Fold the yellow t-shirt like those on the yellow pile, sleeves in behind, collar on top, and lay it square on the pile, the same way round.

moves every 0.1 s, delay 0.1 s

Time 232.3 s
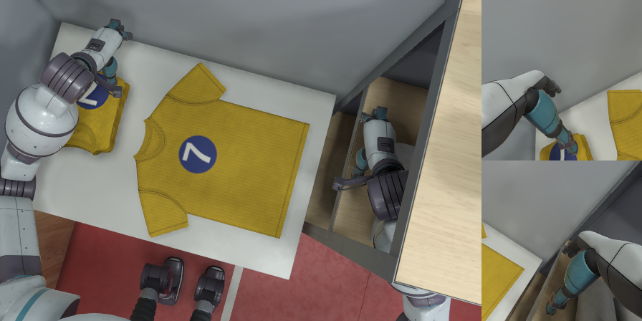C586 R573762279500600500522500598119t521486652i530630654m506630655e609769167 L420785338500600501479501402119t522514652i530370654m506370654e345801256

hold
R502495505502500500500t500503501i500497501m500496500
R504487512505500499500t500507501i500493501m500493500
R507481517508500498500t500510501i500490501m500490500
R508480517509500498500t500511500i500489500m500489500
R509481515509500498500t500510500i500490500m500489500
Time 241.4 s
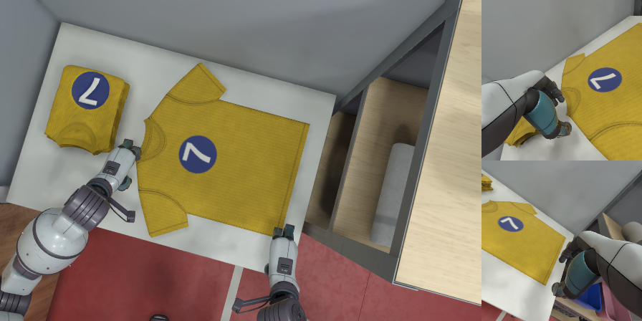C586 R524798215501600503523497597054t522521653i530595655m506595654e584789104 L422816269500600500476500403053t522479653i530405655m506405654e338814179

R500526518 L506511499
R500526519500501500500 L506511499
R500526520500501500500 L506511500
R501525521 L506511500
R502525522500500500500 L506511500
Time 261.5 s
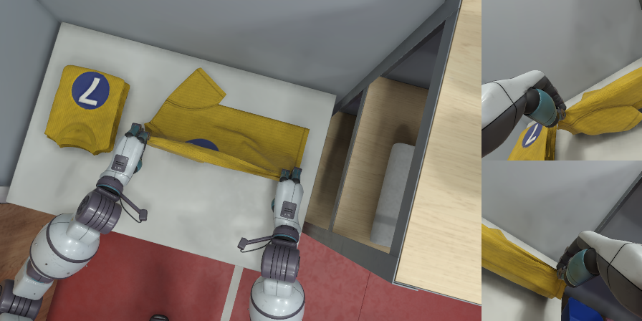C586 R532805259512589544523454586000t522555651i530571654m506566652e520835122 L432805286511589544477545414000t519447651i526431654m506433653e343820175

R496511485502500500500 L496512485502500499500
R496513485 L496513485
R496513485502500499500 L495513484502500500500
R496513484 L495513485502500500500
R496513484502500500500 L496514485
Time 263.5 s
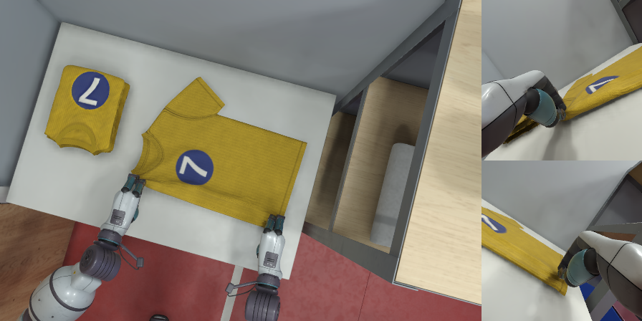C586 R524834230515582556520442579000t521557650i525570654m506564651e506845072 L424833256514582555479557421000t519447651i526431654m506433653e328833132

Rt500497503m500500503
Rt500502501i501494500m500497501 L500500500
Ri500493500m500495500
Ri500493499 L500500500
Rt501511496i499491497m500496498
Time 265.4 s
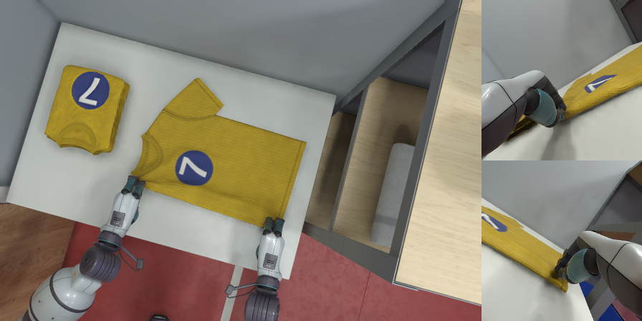C586 R524834229515582556520442579000t520556653i531564655m506561654e505845070 L424834255514582555479557421000t519447651i526431654m506433653e328834131

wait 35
R500499499
R500497498t505524489i499484492m500495496 Lt506480491i502515494m500503498
R500496498t502495499i500506499m499515500 L500501500t504505500i503495499m500487501
R499496499t502471501i500529501m499533501 Lt502530503i503480501m500473502
R499496500t501463501i500527500m499534501 Lt502537503i502472501m500476502
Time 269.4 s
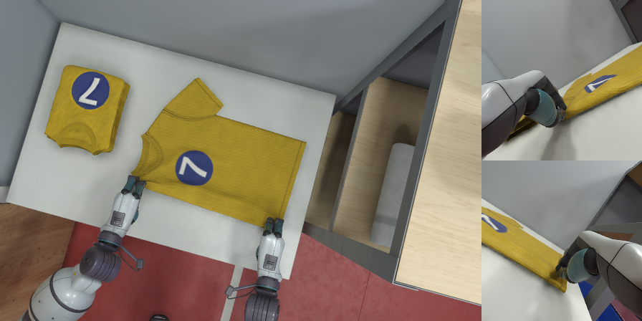C586 R524833228515582556520442579000t520556652i530567655m506564654e505845070 L424834255514582555479557421000t519447651i528431654m506431653e328834131

R500496500t501467501m500522500 Lt500532502i501474501m500482501
R500496500t500483500i500511499m500510500 Lt500516500i500487500m500491500
R500496500m500503500 Lt500512500
R500494501 L499501498t500512500
R501493503499500500500 L499498496499501500500t500513500
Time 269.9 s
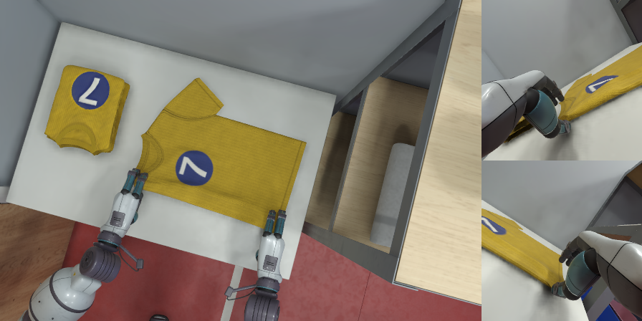C586 R524831228515582556520442579058t522518653i530597655m506598655e506845071 L424833256514582556479557421053t521475653i530402655m506402655e328834131

R501492505497500501500 L498495494497501501500t500513500
R502491508496501501500 L498492493496501501500t500511500
R502491510495501501500 L498490494496501501500t500505500
R502491512495501502500 L499488496496501501500t500496501
R503491512494501502500 L500488501496501501500t500493501
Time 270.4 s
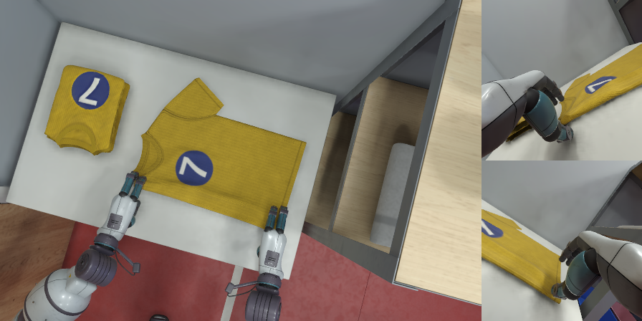C586 R525827231514585551522447582060t521518654i530598655m506598655e508845079 L423830252514585551477553419068t521490653i530402655m506401655e325831133

R504491513493500502500 L502489506495500501500t500494500
R504492515493500502500 L504489511494500502500
R504493515494501502500 L505489515493500502500e506491533
R504495514494501502500 L506489519493500502500t500499500
R504496514494500502500 L506490521493500502500
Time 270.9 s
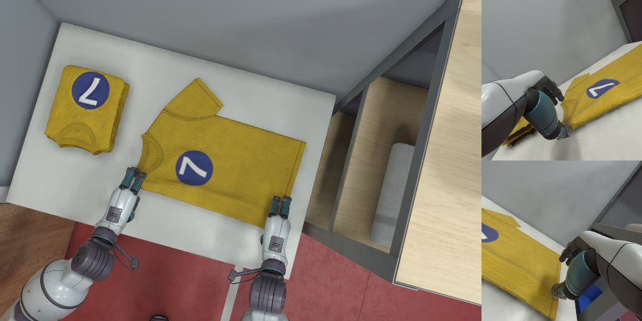C586 R526823238512591541525458587060t521518654i530598655m506598655e513844094 L425824256512589543476545414061t522483653i530402655m506401655e326828145

R504499514494500501500 L507492521493501502500
R504499514495500501500 L506495520494500502500
R503500514495500502500 L506497519494500502500
R503500514495500502500 L506498519494500502500
R504501514495500501500 L506499519495500501500
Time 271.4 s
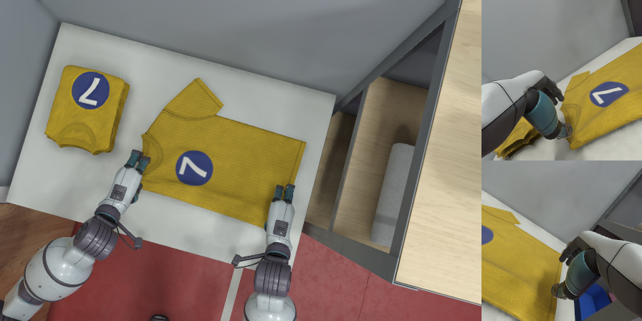C586 R528822245509595531526468591060t521518654i530598655m506598655e516841108 L428821266509594532474533409060t522482653i530402655m506401655e333824161

R505501515495500501500 L507501519495500501500
R504501516495500502500 L507501519495500502500e512491522
R504502516495500502500 L507501520494500502500
R504503517495500501500 L506502521494500502500
R505504517495500501500 L507503520495500501500
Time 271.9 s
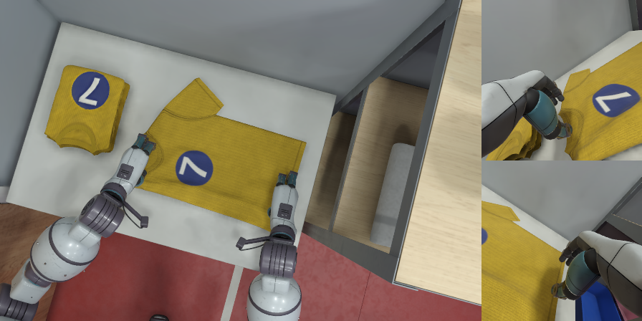C586 R530823253506597522527477594060t521518654i530598655m506598655e518837120 L431822276506598521473522406060t522482653i530402655m506401655e341820173

R505504517495500502500 L508504520495500501500
R504505517495500502500 L507505521495500502500
R504505519495500501500 L507505522495500502500
R505507519495500501500 L508507522496500501500
R505507519495500502500 L508509522496500501500
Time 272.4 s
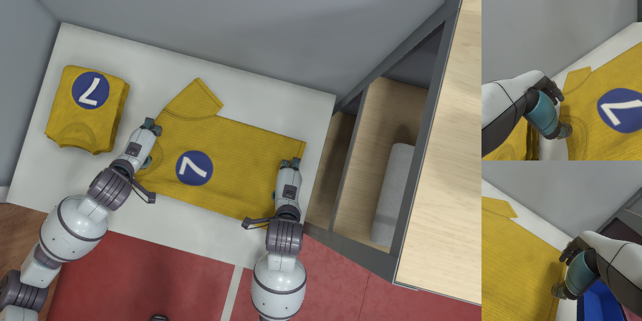C586 R533826262504599512528488595060t521518654i530598655m506598655e520832131 L434825287503599511473511404060t522482653i530402655m506401655e350816183

R505508519495500502500 L508510522496500501500
R505508520496500501500 L508510523496500502500
R505509519496500501500 L508511522496500502500
R503506512 L505507513
L501502504499500500500
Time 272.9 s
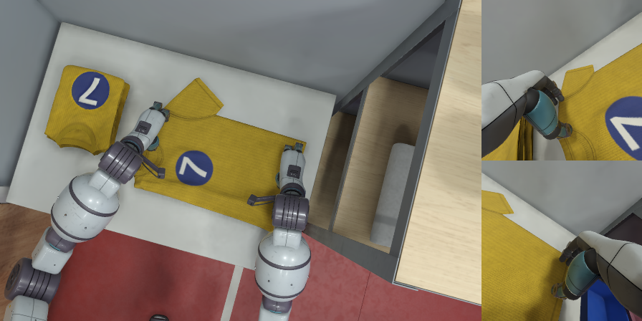C586 R535831272501600502528498596060t521518654i530598655m506598655e520826143 L439830299500600502472502404060t522482653i530402655m506401655e360810191

R499499499500500500500
hold
R500500500 L500501500
hold
hold
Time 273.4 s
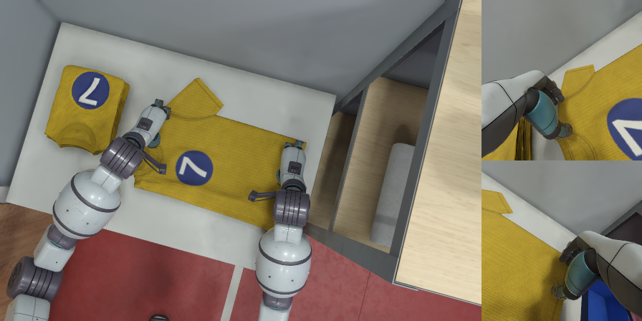C586 R535831273501600501528499596060t521518654i530598655m506598655e520825144 L439831300500600501472501404060t522482653i530402655m506401655e361810192

hold
L501500500
hold
hold
hold
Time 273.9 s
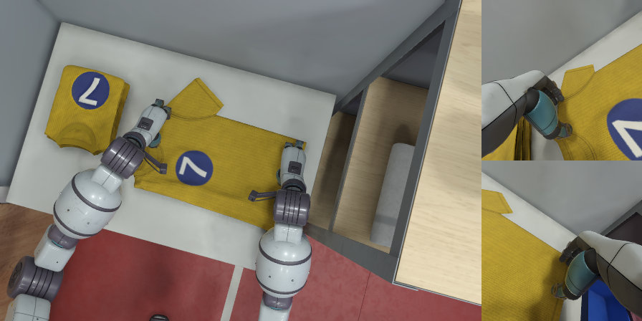C586 R535831273501600501528498596060t521518654i530598655m506598655e520825144 L439831300500600501472501404060t522482653i530402655m506401655e361810192

R500503500 L499503501
R500507500 L500507501
R500508501 L500509500501500500500
R500507501501499500500 L501508500
R500507500 L500506500
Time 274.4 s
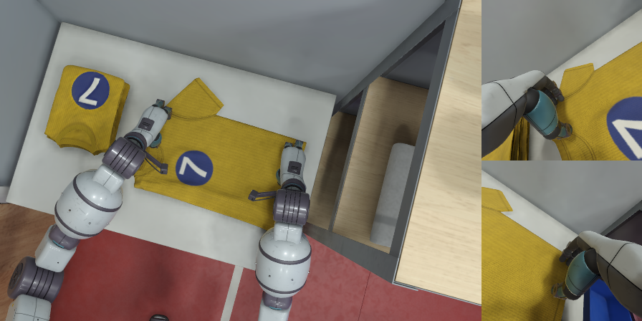C586 R536833273501600502528498596060t521518654i530598655m506598655e520826143 L439834301500600502472502404060t522482653i530402655m506401655e361811191

R501507500 L500505500e497500500
R500505500 L500505500
R500504500 L500504501
R500503500 L500503500
R500503500 L500503500
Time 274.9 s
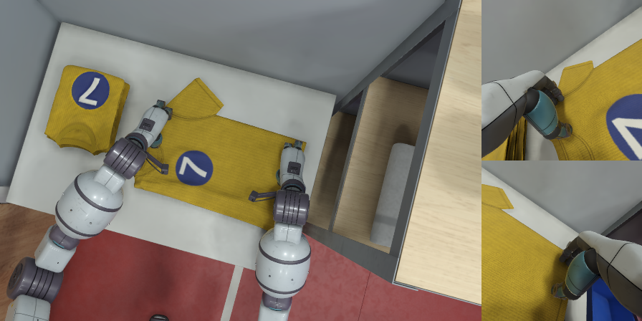C586 R536836273501600502527498596060t521518654i530598655m506598655e520827142 L439836301500600502473502404060t522482653i530402655m506401655e360811191

R500502500
R500502500 L500502500
hold
hold
hold
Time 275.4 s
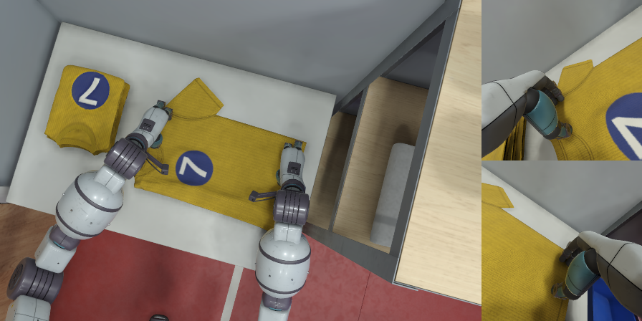C586 R536837273500600502527498596060t521518654i530598655m506598655e520827142 L439837301500600502472502404060t522482653i530402655m506401655e360812191

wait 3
L500499499
Rt500500499
L500500500
hold
hold
R500501500
R500502500500501500500 L500502500500500499500
R500503500 L500503500
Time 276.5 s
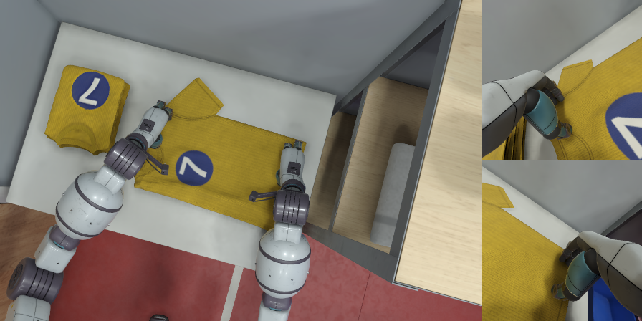C586 R536837273501600502527498596060t521518653i530598655m506598655e520827141 L439837301500600502472502404060t522482653i530402655m506401655e360812190

R500504500t499500501 L500504500
Rt500500501 L500504501
L500504501
L500505500
Rm500500499
Rt500501500i500499500m500499500 Lm500501500
R500504499t501508499i500494499m500497499 L500504499t500491499i500506499m500504499
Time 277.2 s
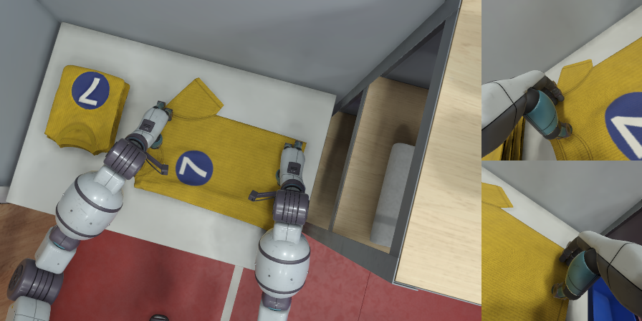C586 R536837273500600502528498596059t521518653i530598655m506598654e519827142 L439838300501600502473502404060t522482653i530402655m506401655e360812190

R499504498t501519497i500487498m500493499 L499504498t501479497i500514498m500508498
R499504498t503531494i500480496m500489498 L499504498t503467493i500522496m500512497
R500504498t503533492i500479496m500487498 L499504498t503468491i500521495m500513497
R500503498t502522494m500489498 L499503498t502480494i500515497m500511498
R500502498t500508499i500492499m500492500 L499502498t500495500i500506500m500507500
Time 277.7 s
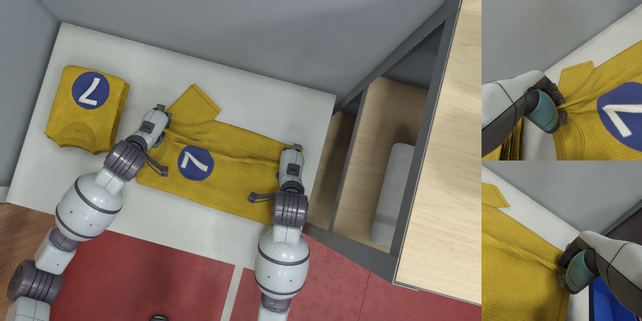C586 R535838272500600502528498596010t524550647i530576651m506585652e519827141 L439839299501600502473502404008t524449646i530425650m506416651e360813189

R499502497t499496503i500498501 L499502498t499506504i500500502m500503502
R499503497t499494503i500500501 L499503497t499507504i500498502
R499504498t499488504i500505502m500503502 L499504497t498512504i500494502m500497502
R499504498t498484504i500509502m500504502 L499505498t498514504i500492502m500496502
R499504498t498484504i500510503m500505502 L499505498t498514503i500492502
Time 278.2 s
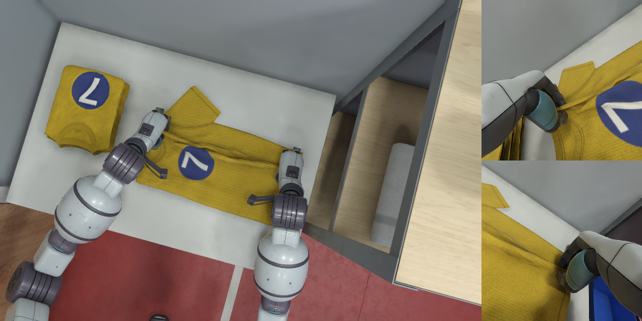C586 R535838271501600503528497596011t523546650i530575652m506580653e519828139 L438839298501600503473503404014t523455650i530424653m506419653e359814188

R500505498i500507502m500502501 L499505498t499511503i500495502m500499501
R500506498t499490503i500504502m500500502 L499506498t499510503i500497502m500500501
R500506498t500497502i500499501m500497501 L499506498t500503502i500501501m500503501
R500506497t501503500i500497499m500499499 L499506498t501498500i500503499m500502500
R500506497t502516496i500489497m500495498 L499506498t502485496i500511497m500506498
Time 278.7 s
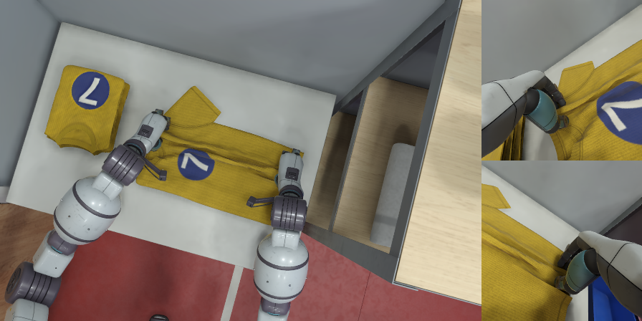C586 R534837269501600503528497596025t521537653i530582655m506582655e519829139 L438838297501600503472503404024t521462653i530418655m506418655e358814188

R499505498t503526491i500482494m500491496 L499505498t503475492i500517494m500509496
R499504499t503529489i500481494m500489497 L499504498t503470489i500519493m501510496
R499503498i499486495 L499503498i500514495m501508497
Rt502519492i499486495m501495499 L499503497t502480491i499515495
R500503498t502519492i499484494m501496499 L499503498t502480491m500506498
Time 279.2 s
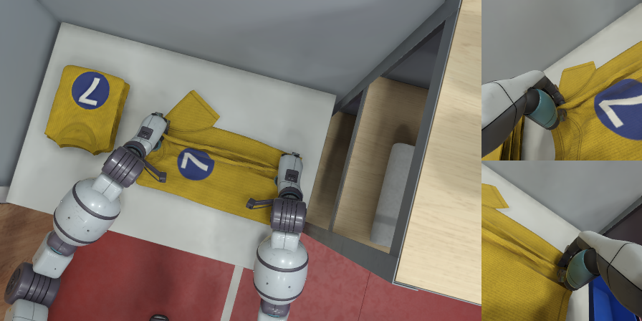C586 R534838268501600503528497596000t522553649i530572652m506571651e519829137 L438839295501600503472503404000t523448649i530427652m506427652e357814187

R500503498t503520492i500483494m500496499 L499504499t502479491i499517494
R500504498t503520491i500482494m500495499 L499504499i500518494m500506499
Rt503521490i500481493m500495498 L499505498t503478490m500507498
R499505499t503522490m500495498 L499505498t503477490i500519493
R499505499i499480492m500495498 L499505499i500519493m500507498
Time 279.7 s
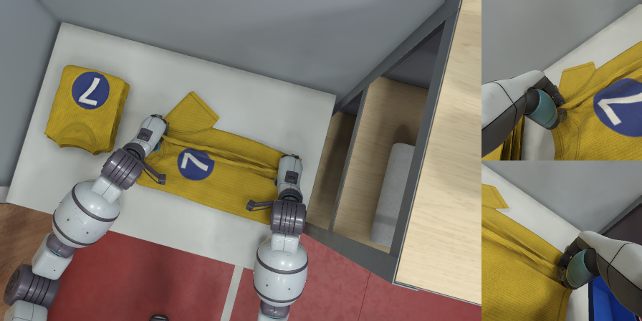C586 R534838267501600503528497596000t523554649i530572653m506569651e519830136 L438839294502600503472503404000t523448650i529427653m506429652e357815186

Lt503476489
Li500520492m501507497
L500504500t502475489m501508497
Ri499479492 Lt502475489
Li498520492
Rt503523489m501495498 Li498521492
R500505500 Lt502474488
Lm500508496
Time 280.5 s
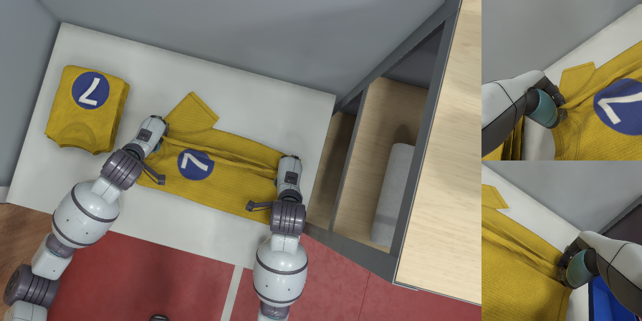C586 R534838267501600503528497596000t523554650i531572654m506568651e519830136 L437838294502600503472503404000t523448651i530428654m506429653e356815186

hold
Rt502524489m500495498
R500504500498500500500 L500504500499500501500
R500503499 L499502500498500501500i499521491
R500501499497499500500i498478492 L499500500497500501500
R500499498 L499497499
R500497497498500501500t503525489i499478491 L499495497498500501500
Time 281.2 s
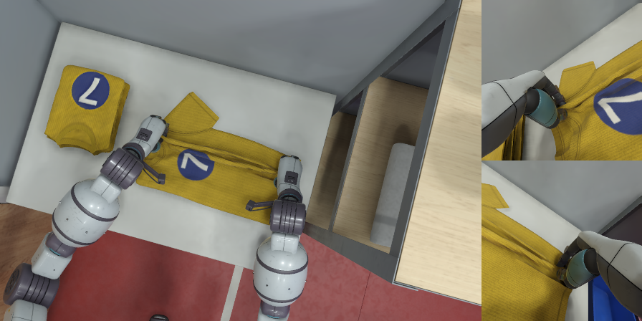C586 R534837266501600501527499596000t523554650i530572654m506568652e519830137 L437838294501600501472501404000t524448651i531428654m506430653e357815187

R499495497t503526488m500494498 L499493496
R499492496499500500500 L499491496499500501500
R498491495i497478491 L498490495
R498490493t502526488 L497489493m500508497
R497489491 L497489491
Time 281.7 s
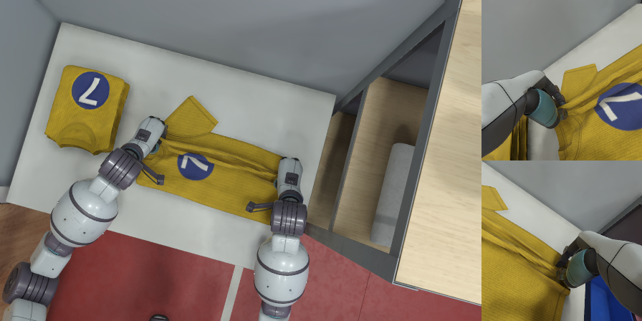C586 R533834264500600499527501596000t523554651i532571654m506566652e520829137 L436834292500600499472499404000t524448651i531428654m506430653e356813188

R497487489i499477490m501494497 L497487489
R497486488t504527487 L496486488t502473488
R497485486 L495486487
R497484486 L495485486i498522491m501507497
R496484486 L496485486
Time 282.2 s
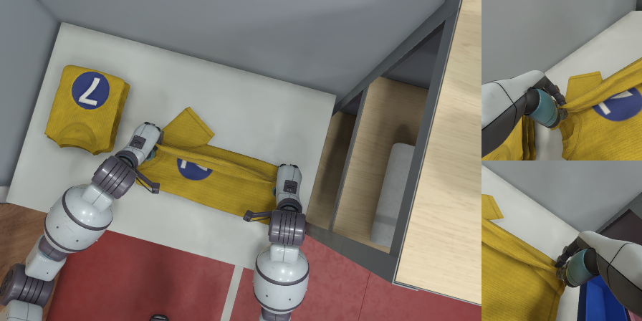C586 R532827258500600499527501596000t524555651i534570655m506566652e521830135 L434827286500600499473499404000t524448651i531428654m505432653e353814186

R496484486 L496484486
R496485486 L496485486t501473487i498523491
R497486487 L496486487
R497487487 L496487488
R497487488 L496487488t501472487m501507497
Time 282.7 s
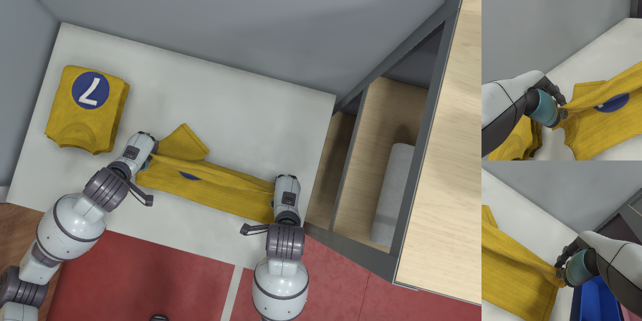C586 R530819251500600499527501596000t524555651i535570655m506566652e522830134 L432819278500600499472499404000t525448651i532428654m506432653e350814185

R496487488 L496488488
R496487489 L496488488m500507497
R497488489 L497488489i496523490
R497488489 L497488489
R497488488 L497488489
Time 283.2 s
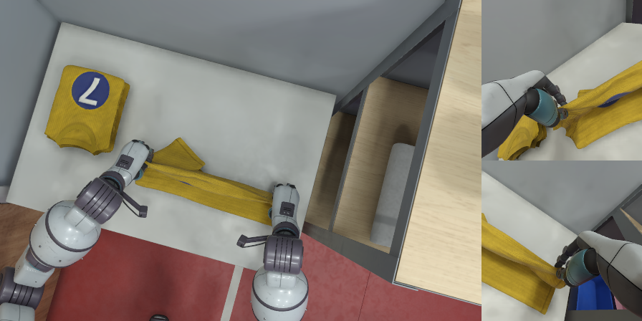C586 R528812244500600499527501596000t524555651i535570655m506566652e522830133 L430812272500600499472499404000t525448651i532428655m506433653e347813185

R497489488 L496488488e494496501
R497489488 L496489488t503472487
R496488489 L496489489i502524490
R496488489 L497489489
R497489489 L497488489
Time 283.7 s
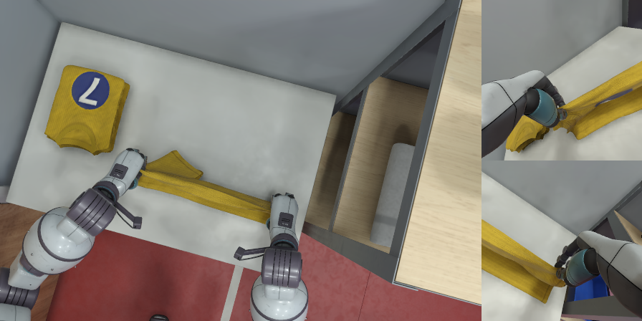C586 R526806238500600499527501596000t524555651i535570655m506566652e523830132 L429806266499600499472499404000t523448651i528427655m505434652e345812185

R498492491 L498491491
R499496496 L499496495t501471487m501506497
hold
hold
L500500501t500471486i496525490
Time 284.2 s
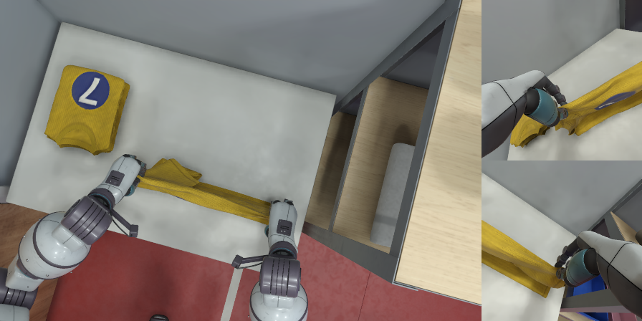C586 R525802234500600499527501596000t524555651i535570655m506566652e523830133 L428802262499600499472499404000t526447652i533427655m506435652e344812185

hold
hold
Li500526489
hold
hold
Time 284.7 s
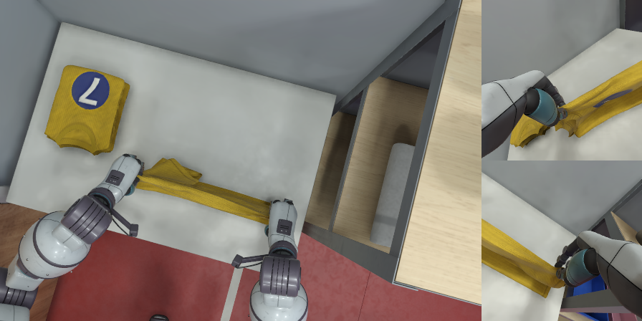C586 R525802235500600499527501596000t524555651i535570655m506566652e523830133 L428802262499600499472499404000t523447652i527427655m506435652e344812185

hold
Lm501506497
hold
hold
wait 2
R499497497 L499497497501500500500
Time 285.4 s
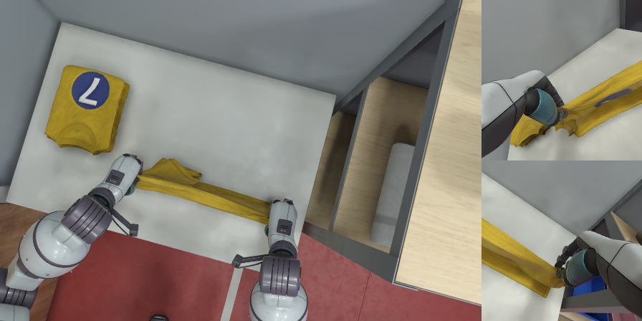C586 R525802235500600499527501596000t524555651i535570655m506566652e523830133 L428802262499600499472499404000t523447652i525427655m506435652e344812185

R499494494501500500500 L498494494
R498493493 L497493493
R498493493 L498493493501500500500
R498493493501500500500 L498493494
R498493493 L498494494
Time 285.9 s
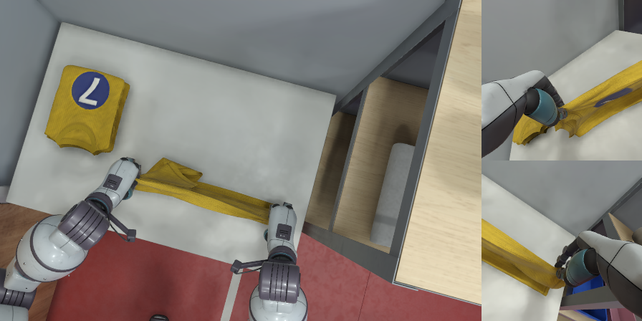C586 R524800232500600500527500596000t524555651i535570655m506566652e523830132 L427799260500600500472500404000t523447652i525427655m506435652e343811184

R498494493 L498493494501500499500
R498493494500500499500 L497493494
R498493494501500499500 L497493493
R499493493 L498493493
R499494493 L499494494501500500500
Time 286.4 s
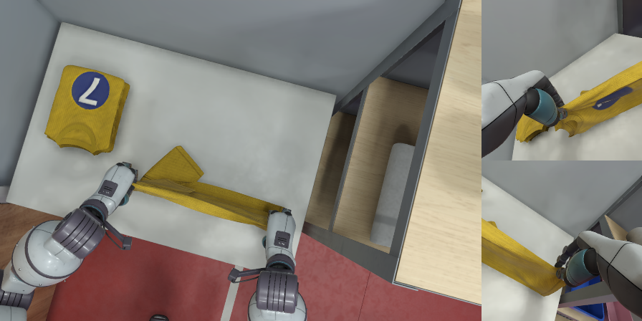C586 R523796229501600502527498596000t524555651i535570655m506566652e524830132 L426796256501600502472502404000t523447652i525427655m506435652e342811184

R498493493501500500500 L498494494
R498493493 L498493493
R498494494 L498493494
R499496496 L499496496501499500500
R500499499
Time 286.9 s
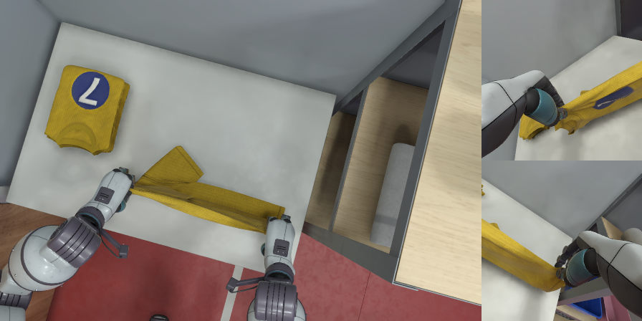C586 R522792225501600503527497596000t524555651i535570655m506566652e524830132 L425792253501600503472503404000t523447652i525427655m506435652e341811184

L500500500500500500500
hold
hold
hold
hold
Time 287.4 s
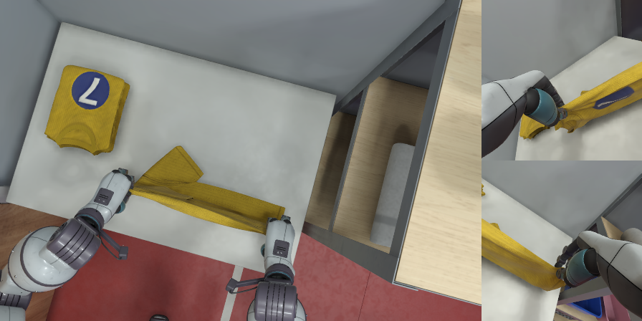C586 R522792225501600503527497596000t524555651i535570655m506566652e524830132 L425792253501600503473504404000t523447652i525427655m506435652e341811184

hold
hold
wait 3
R500503500 L500503501
R501506501 L500506501499501500500
R501508503 L501508502
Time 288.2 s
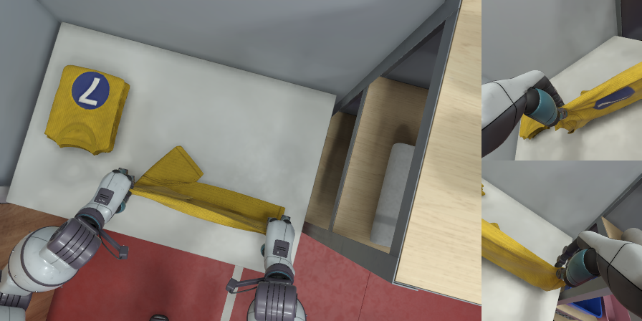C586 R522793225501600503527497596000t524555651i535570655m506566652e524830132 L425793253501600503473503404000t523447652i525427655m506435652e341811184

R501508504 L501507503
R501507504 L501507504499500500500
R502506505499500501500 L501507505
R502506506 L502506507499500500500
R502506508 L503506508
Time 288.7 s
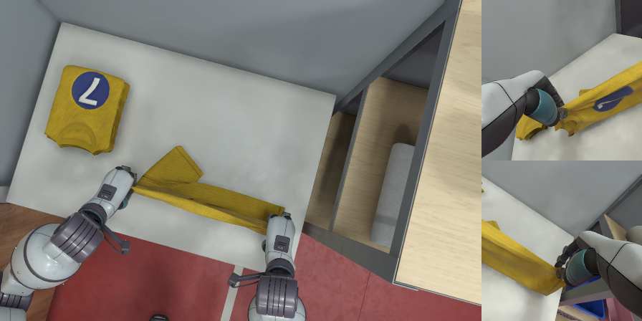C586 R523797227500600502527498596000t524555651i535570655m506566652e523831130 L425797255501600501472501404000t523447652i525427655m506435652e341812183

R503506510 L503506510
R504505512500500500500 L503505512500500500500
R504506513499500500500 L504505513499500500500
R503506514 L504506514
R503508514499500500500 L504508513
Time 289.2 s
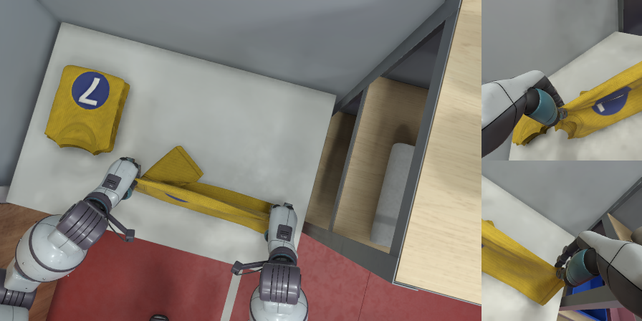C586 R525800233500600500527500596000t524555651i535570655m506566652e524830132 L427800261501600500472500404000t523447652i525427655m506435652e343812184

R504508513 L504508513499500500500
R504508513499500500500 L504509513499500501500
R504509513499500501500 L504509513499500501500
R504510513499500501500 L504510513
R504511513499500500500 L504510513499500500500
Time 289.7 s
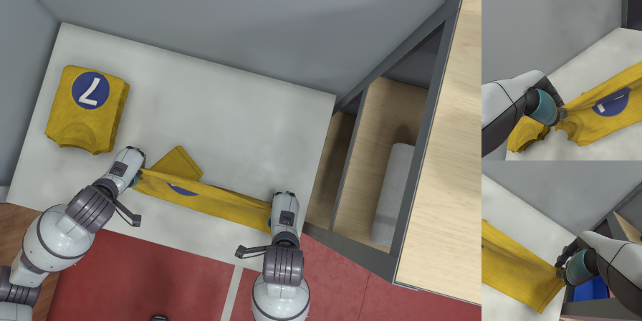C586 R527805240499600498527502596000t524555651i535570655m506566652e523829135 L429805268500600497472497404000t523447652i525427655m506435652e346811186

R504511513498500500500 L504511513498500500500
R504511514 L504512514498500501500
R504512514498500501500 L504512514498500501500
R504513513498500501500 L504512513
R504512513498500500500 L504512513498500500500
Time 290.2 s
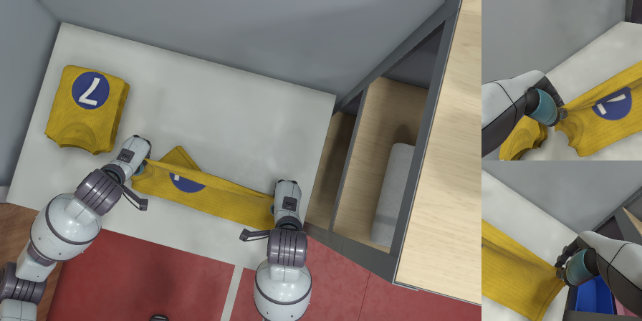C586 R529811247498600494527507596000t524555651i535570655m506566652e523827138 L431811275498600493472493404000t523447652i525427655m506435652e350810189

R504513513498500500500 L504512513498500501500
R504513513 L504512513498500501500
R504513513498500501500 L504514512498500501500
R504513512498500501500 L504513512
R503513512498500501500 L504513512499500500500
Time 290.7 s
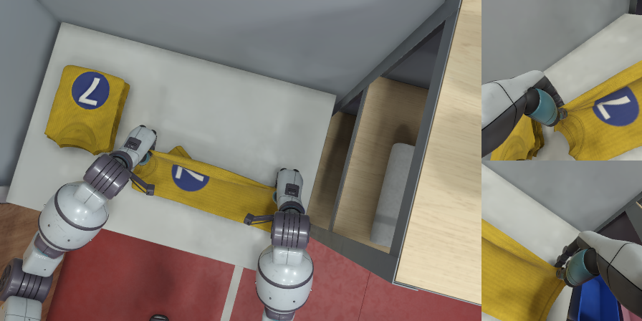C586 R531818254497599490527511596000t524555651i535570655m506566652e523826141 L434818282497599489472489405000t523447652i525427655m506435652e354810191

R503514511 L503513512498500500500
R503512511499500500500 L503512511498500501500
R503511510498500500500 L503511510498500501500
R503510510 L503511509
R503510509499500500500 L503510509499500500500e503496504
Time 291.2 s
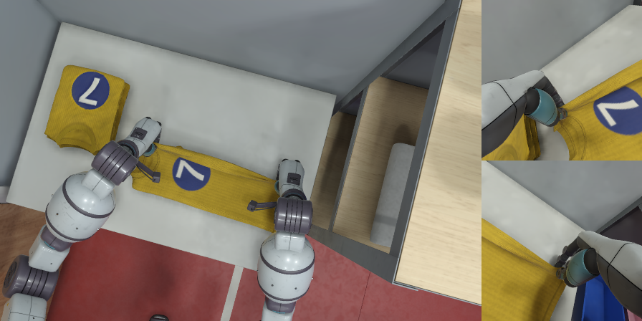C586 R532824260496599486527515595000t524555651i535570655m506566652e523824144 L435825287496599485472485405000t523447652i525427655m506435652e359808193

R502510508499500501500 L502510509
R502509508499500501500 L502508508499500500500
R502509507499500500500 L502509506
R501505505 L502505504
hold
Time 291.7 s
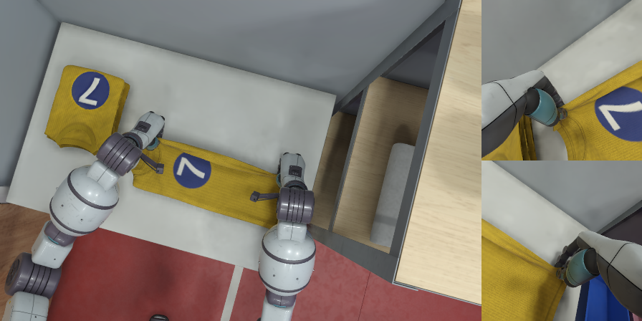C586 R534830264495598483527517595000t524555651i535570655m506566652e522822147 L436830292496599483472483406000t523447652i525427655m506435652e361807195

L500499500
hold
hold
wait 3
R501502501 L500502502499500501500
R501504503499500500500 L501505504
